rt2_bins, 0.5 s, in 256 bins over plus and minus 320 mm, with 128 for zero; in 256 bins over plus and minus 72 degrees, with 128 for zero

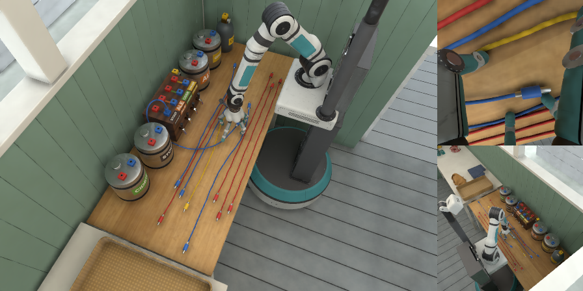R 355 240 14, -1 0 -100, -98 -19 1, 104, tips 0 -60 146, 112 -37 130, 36 48 146, -35 48 146, -113 -37 129. Base. Camera 62 1152 1395, 20 -47 -86, -92 -38 0

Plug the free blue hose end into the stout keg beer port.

0 128 128 144 128 128 128 88 128 128 128 128 128 128 128 128 128 128 128 128 128 128 128 128 128 128
